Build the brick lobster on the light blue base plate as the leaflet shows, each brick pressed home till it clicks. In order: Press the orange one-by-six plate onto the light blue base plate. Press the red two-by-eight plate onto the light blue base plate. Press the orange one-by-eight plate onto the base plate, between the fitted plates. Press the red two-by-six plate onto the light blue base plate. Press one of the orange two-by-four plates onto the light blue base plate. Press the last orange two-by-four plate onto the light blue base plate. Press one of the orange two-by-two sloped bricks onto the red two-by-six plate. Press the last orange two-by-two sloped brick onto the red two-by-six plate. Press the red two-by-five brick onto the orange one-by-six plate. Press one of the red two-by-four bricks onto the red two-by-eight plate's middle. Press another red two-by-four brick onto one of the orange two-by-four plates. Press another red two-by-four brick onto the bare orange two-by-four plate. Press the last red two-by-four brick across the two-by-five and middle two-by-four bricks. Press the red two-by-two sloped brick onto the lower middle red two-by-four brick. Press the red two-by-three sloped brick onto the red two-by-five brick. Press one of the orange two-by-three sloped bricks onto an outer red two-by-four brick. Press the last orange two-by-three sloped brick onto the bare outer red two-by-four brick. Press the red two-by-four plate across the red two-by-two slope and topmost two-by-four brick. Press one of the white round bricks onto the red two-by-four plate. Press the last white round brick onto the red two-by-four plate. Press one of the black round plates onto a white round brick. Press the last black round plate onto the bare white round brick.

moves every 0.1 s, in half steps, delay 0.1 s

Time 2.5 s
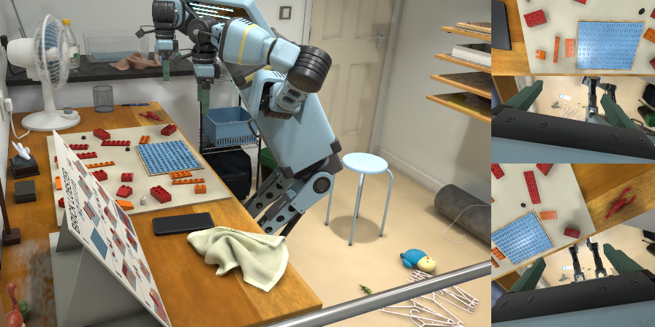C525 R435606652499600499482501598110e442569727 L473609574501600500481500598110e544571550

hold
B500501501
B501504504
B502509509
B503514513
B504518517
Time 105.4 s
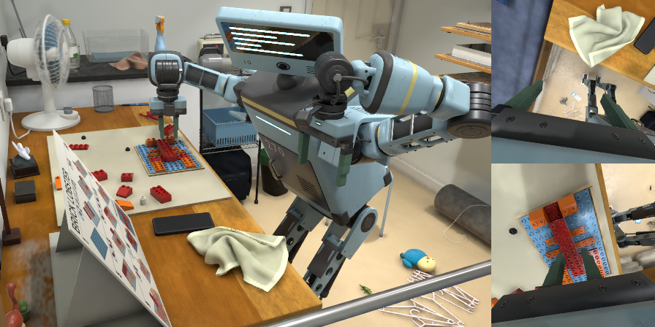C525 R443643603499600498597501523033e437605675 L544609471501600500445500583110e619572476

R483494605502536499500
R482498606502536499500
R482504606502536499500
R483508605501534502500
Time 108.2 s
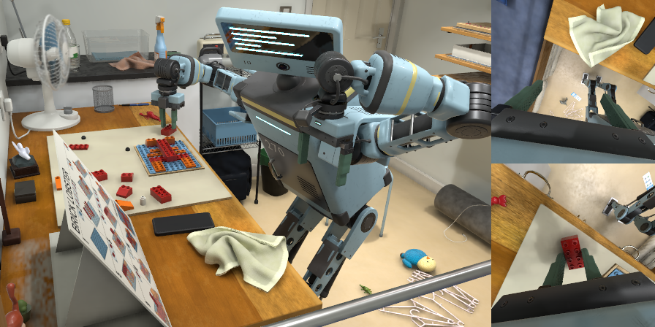C525 R436654650499600499594501467026e474620715 L544609471501600500445500583110e619572476

hold
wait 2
R502476493500498500500
R504454482500494500500
R505448455500486500500
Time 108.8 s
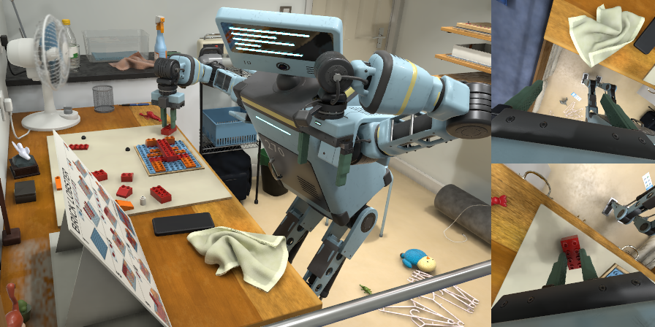C525 R436653650499600499594501467025e473620714 L544609471501600500445500583110e619572476

R510454429500478500500
R515464412500472500500
R519474404500468500500
R525484402500468500500
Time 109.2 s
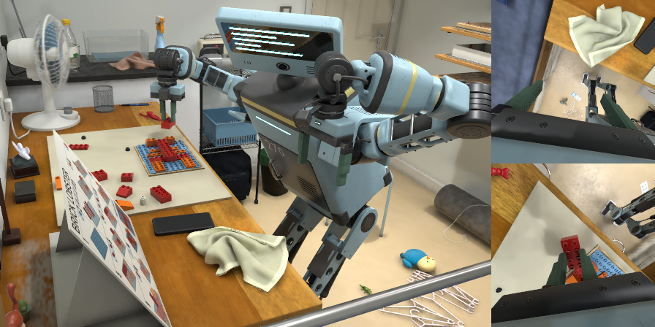C525 R438643637499600499598501482025e460614706 L544609471501600500445500583110e619572476

R530488403500468500500e435462427
R534492404500466500500e441458422
R538496406499466498500
R542502408499468498500
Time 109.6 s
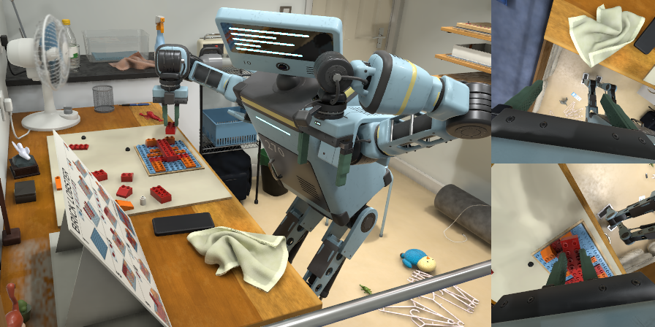C525 R444640615498600500600502507025e445606689 L544609471501600500445500583110e619572476

R546504410499468498500
R548508419500470500500
R546514429498474501500e474480419
R530524451497482500500
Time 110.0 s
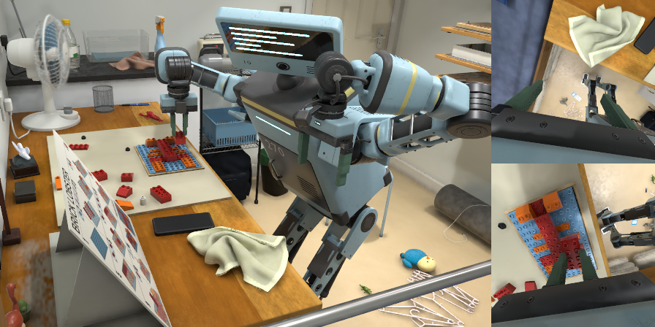C525 R454640596499600500595501530025e435601669 L544609471501600500445500583110e619572476

R516530475499490498500
R505530493
R502524499
R500512500
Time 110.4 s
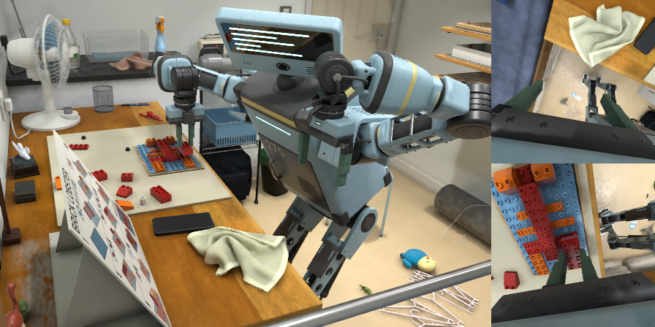C525 R458646589499600499592501539025e432601661 L544609471501600500445500583110e619572476

hold
hold
hold
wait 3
R498506501
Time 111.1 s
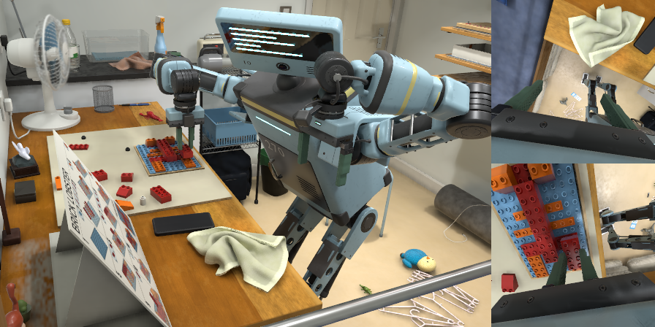C525 R458648589499600499592501539025e432602661 L544609471501600500445500583110e619572476

R498510501
R498510501
R500508500
R500508500
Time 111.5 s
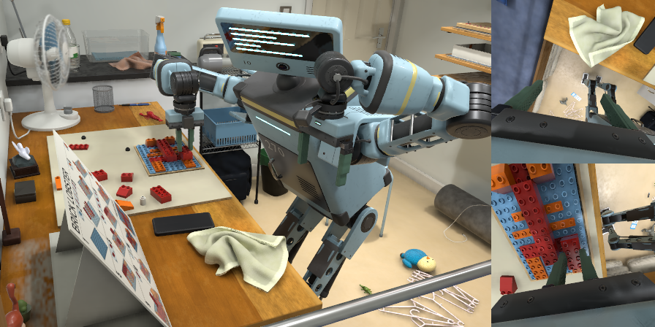C525 R458650589499600499592501539025e432603661 L544609471501600500445500583110e619572476

R500508500
R500512500
R500520500
R500528500
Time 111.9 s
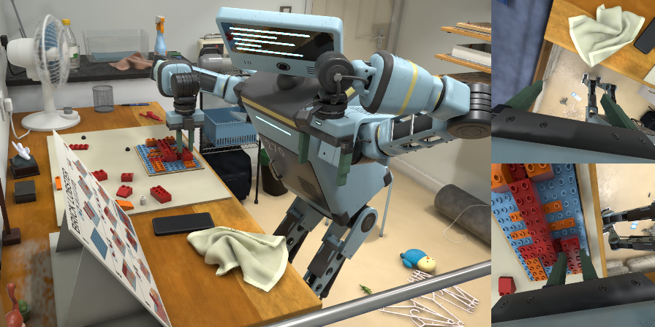C525 R458650589499600499592501539025e432603662 L544609471501600500445500583110e619572476

R500532500
R500530500
R498528501
R498516501
R500504500
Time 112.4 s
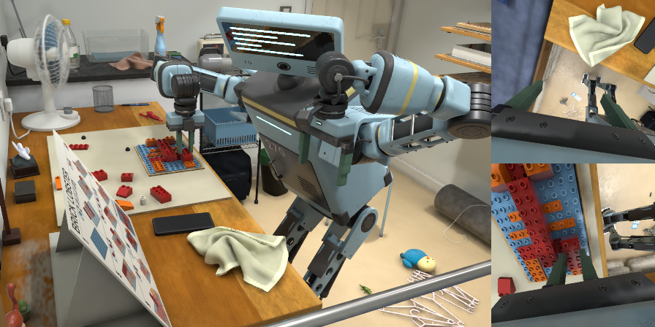C525 R458651589499600499592502539025e432604662 L544609471501600500445500583110e619572476

R500500500
hold
hold
R500500500500500500510
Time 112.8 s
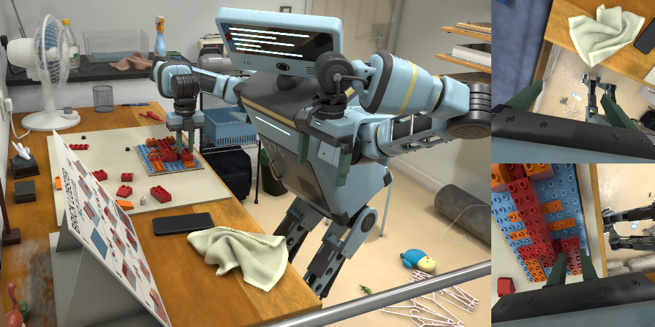C525 R458651589499600499592501539025e432604661 L544609471501600500445500583110e619572476

R500500500500500500508
hold
hold
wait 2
R498476494500498500500e502482493
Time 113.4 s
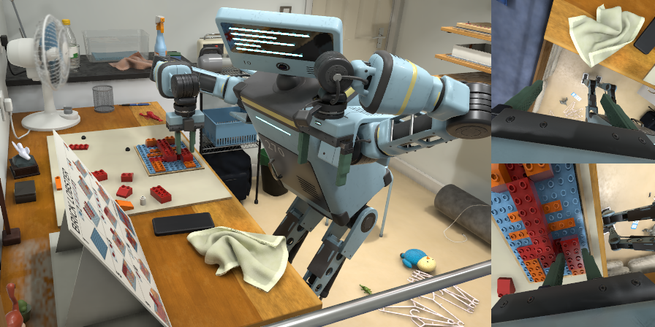C525 R458651589499600499592501539033e432604662 L544609471501600500445500583110e619572476

R495456481e501470482
R493456449500494500500
R489470417502490499500
R483482401502488499500
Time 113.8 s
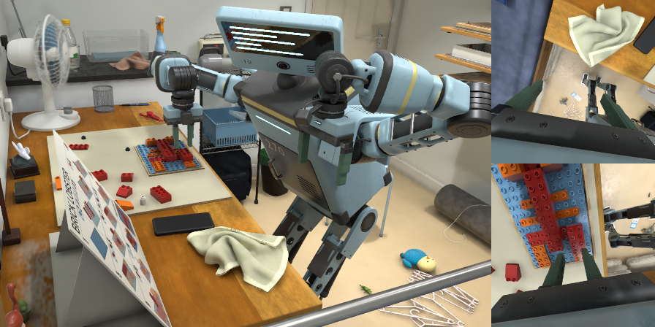C525 R457643582499600499591501542033e432600656 L544609471501600500445500583110e619572476

R482488397500488500500
R484494396498486501500
R484500396498486501500e510490406
R481504395498488501500
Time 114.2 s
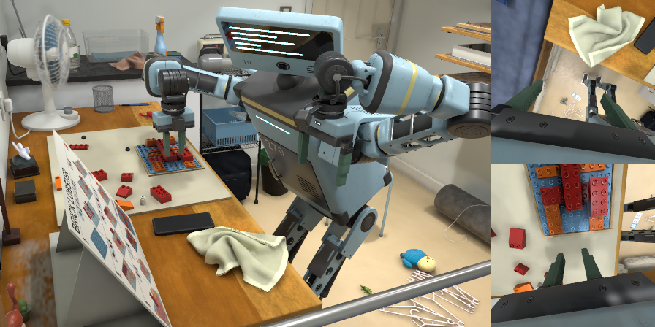C525 R453641559500600500586500550033e430598635 L544609471501600500445500583110e619572476

R481508395498488501500
R485514400498488501500
R485518410498488501500
R488522430498490501500
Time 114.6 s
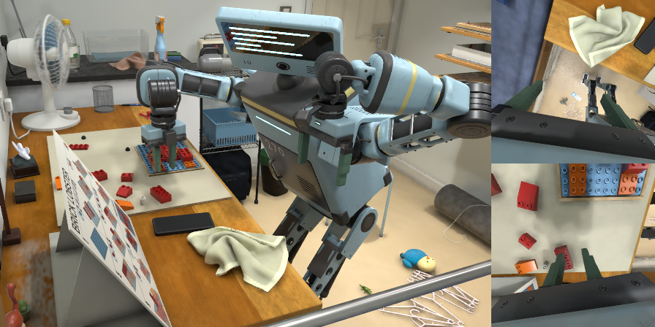C525 R450643537500600500581500558033e434598615 L544609471501600500445500583110e619572476

R491526453498494501500
R494526477
R497522492
R499512498
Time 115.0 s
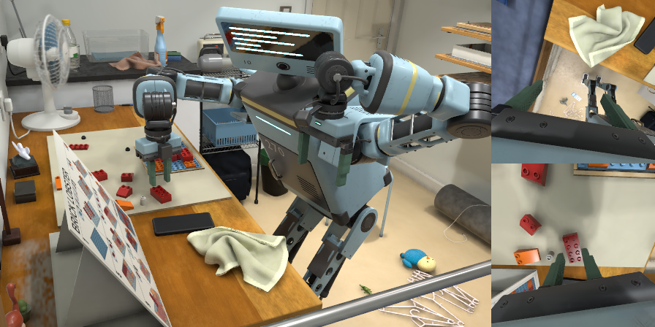C525 R448648529499600499579501561033e437601605 L544609471501600500445500583110e619572476

hold
R500502500
hold
hold
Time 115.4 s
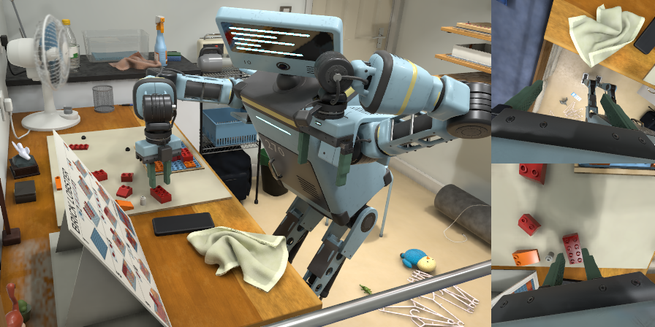C525 R448649529499600499579501561033e437602605 L544609471501600500445500583110e619572476

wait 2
R502510499
R503518500
R503520500
R500516500
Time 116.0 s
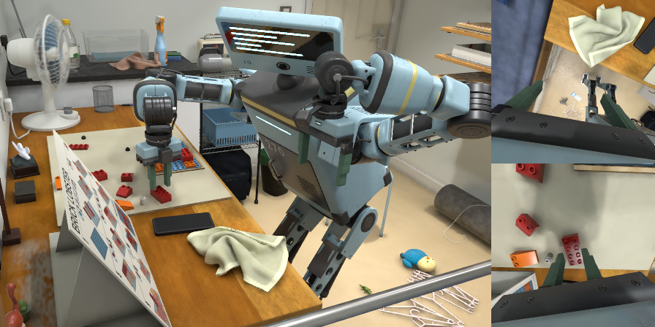C525 R448651528499600499579501561033e437603605 L544609471501600500445500583110e619572476

R500512500
R500506500
hold
R500502500500500500467
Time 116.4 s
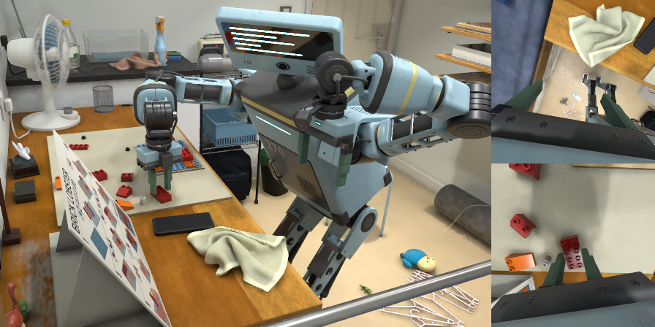C525 R448654529499600499579501561033e437604605 L544609471501600500445500583110e619572476

hold
hold
hold
hold
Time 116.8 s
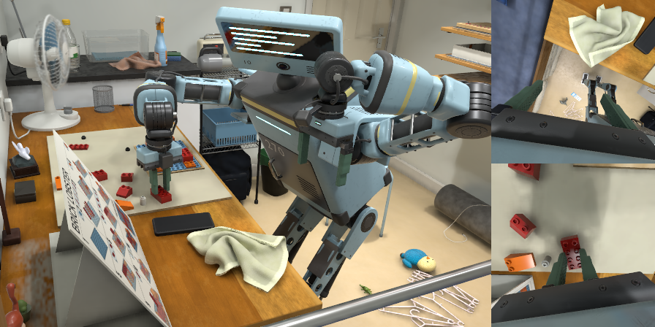C525 R448654529499600499579501561025e437604605 L544609471501600500445500583110e619572476

hold
R496474508
R493450523500504500500
R486446554500508500500
R481456583500512500500
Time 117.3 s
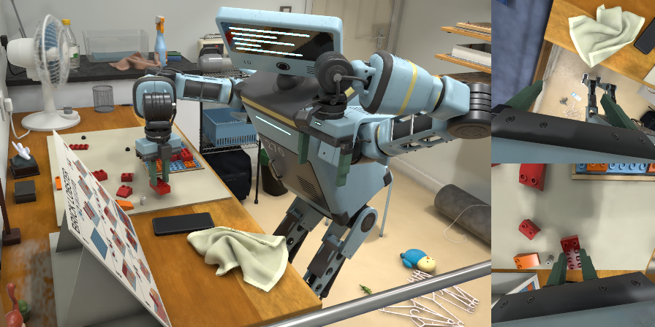C525 R447647532499600499580501559025e436602607 L544609471501600500445500583110e619572476

R475468601502514499500e474484597
R473480608502516499500e479486603
R474488609502516499500
R474492609502516499500
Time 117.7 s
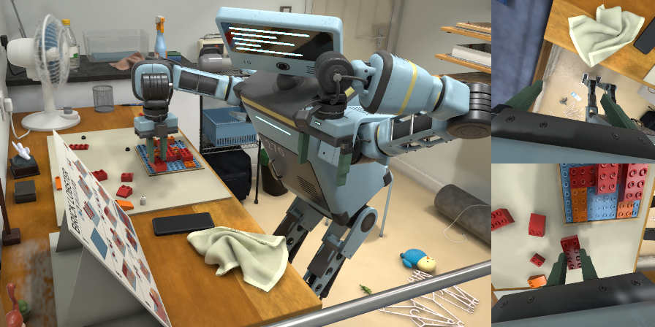C525 R442641554499600499586502550025e431598627 L544609471501600500445500583110e619572476

R474500607502516499500
R475506598500514500500
R483518572500510500500
R491526543502506499500
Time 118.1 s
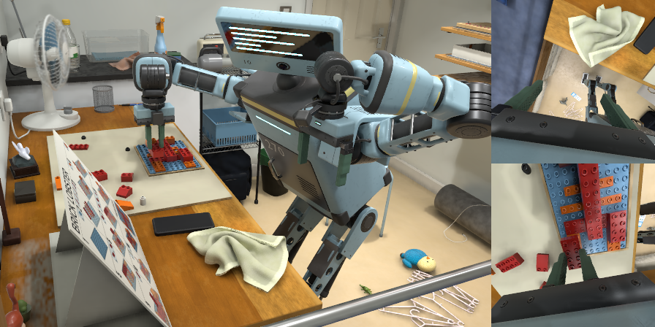C525 R437642576499600498591502540025e430600650 L544609471501600500445500583110e619572476

R496530518
R499526506
R500514500
hold
